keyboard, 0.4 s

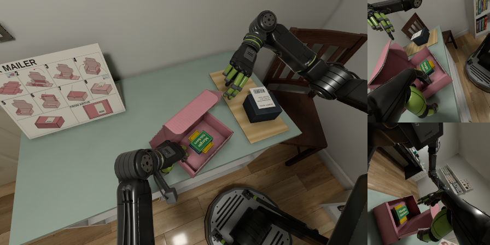R 155 441 383, -47 84 -26, -19 -38 -91, 72, tips 15 3 124, 24 91 125, 6 90 125, -10 40 66, -21 40 60. L -31 568 154, -4 100 -3, -71 -5 -70, 58, tips 15 -14 124, 24 -80 125, 5 -93 128, -10 -40 66, -21 -39 60. Base. Camera 1471, 0 87 49, 100 0 0

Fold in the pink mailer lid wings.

R> d34 f31 s17 k5 e9 l11 x11 thumb 0 6 0 index 0 -2 0 middle 0 -3 0 L> a9 r59 s7 i14 e5 l13 z7 thumb 0 7 0 index 0 -6 0 middle 2 9 -3
